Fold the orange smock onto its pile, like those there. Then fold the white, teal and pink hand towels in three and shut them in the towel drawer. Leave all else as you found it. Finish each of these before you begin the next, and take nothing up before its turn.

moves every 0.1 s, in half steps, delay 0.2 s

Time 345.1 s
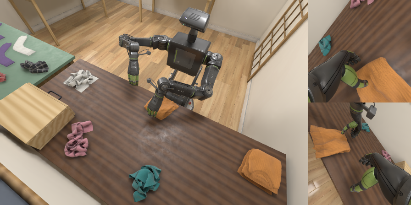C556 R479685427500600500501500400086t515497625i521597625m504597625r488598621l472597606e450665516 L512702374517597520561474575070t515495625i521411626m504411625r488410621l472408608e592671389

L502536501e507516500
L501532498
L503520500
hold
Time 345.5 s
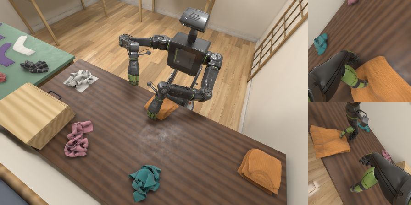C556 R479684427500600500501500400086t515497625i521597625m504597625r488598621l472597606e450665516 L512711374516597520561474575070t515495625i521411626m504411625r488410621l472408608e594677389

hold
hold
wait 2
L502500501
hold
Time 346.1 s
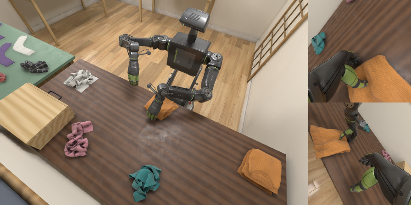C556 R479685427500600500501500400086t515497625i521597625m504597625r488598621l472597606e450665516 L512713374516597520561474575070t515495625i521411626m504411625r488410621l472408608e594677389

L503502502
L503502502
L504502501
L504502501
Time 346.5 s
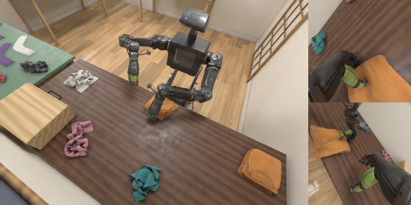C556 R479685427500600500501500400086t515497625i521597625m504597625r488598621l472597606e450665516 L512714374516597520561474575070t515495625i521411626m504411625r488410621l472408608e594678389

hold
L502502501
L502502501
L503502502
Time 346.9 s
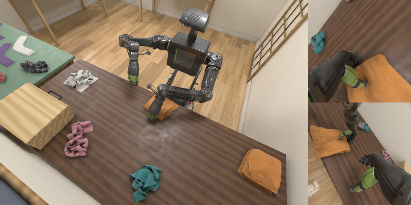C556 R479685427500600500501500400086t515497625i521597625m504597625r488598621l472597606e450665516 L512714374516597520561474575069t515495625i521411626m504411625r488410621l472408608e595678389

hold
R503498500
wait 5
Lm500501500r500502500l500501500
L503502502t500489500i500511500m500512500r500513500l500512501
L505504506l500513501
